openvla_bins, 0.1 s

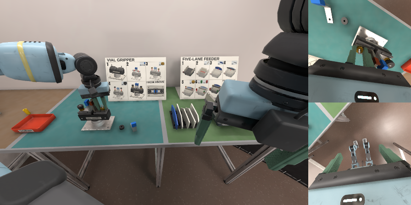R 147 86 191, 0 79 61, 93 23 -30, 110. L -257 22 508, 0 79 61, -97 15 -19, 20. Base. Camera 1269, 0 -79 -61

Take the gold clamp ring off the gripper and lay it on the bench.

128 128 128 128 128 128 255 128 121 123 128 128 128 1 128 128 128
